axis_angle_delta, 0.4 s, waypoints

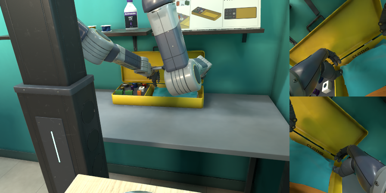R 527 -322 90, 38 8 -92, 92 3 38, 19, tips 15 29 124, 24 64 125, 7 64 125, -10 41 66, -21 39 59. L 521 -117 90, 38 -5 -92, -92 -3 -38, 20, tips 15 -30 125, 24 -64 125, 7 -64 125, -10 -40 66, -21 -39 60. Base. Camera -551 -370 480, 88 27 -39, 26 -96 -6

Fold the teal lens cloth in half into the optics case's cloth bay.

right position: -2.2 -0.1 1.9; rotation: -0.29 -0.96 -0.05 0.3; gripper: 2.3; thumb: 0.0 -0.2 0.0; index: 0.0 0.1 0.0; middle: 0.0 0.2 0.0; ring: 0.0 0.0 0.0; little: -0.1 0.0 0.0
left position: -2.2 -0.1 1.9; rotation: -0.18 -0.98 0.05 0.4; gripper: 2.3; thumb: 0.0 0.2 0.0; index: 0.0 -0.1 0.0; middle: 0.0 -0.2 0.0; ring: 0.0 0.0 0.0; little: 0.0 0.0 -0.1
base: 0.0 0.0 0.0
